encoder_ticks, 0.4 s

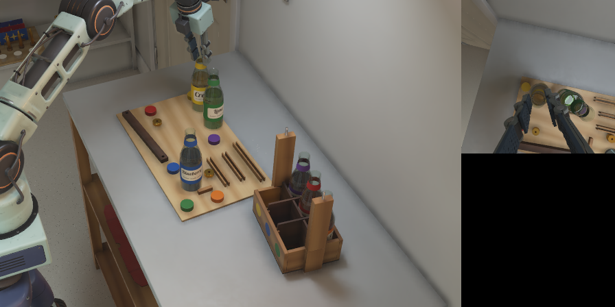R joints -36 61 -2 46 1 59 4, 643 422 198, 21 13 -97, 51 -86 0, 28. Torso joints 436. Base. Camera 35 -1055 1309, 32 66 -68, 91 -41 3
1643,2740,2027,2569,2057,2722,2094,28,436,0,0,2048

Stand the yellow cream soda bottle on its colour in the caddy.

1640,2721,2025,2579,2055,2735,2097,0,436,0,0,2048
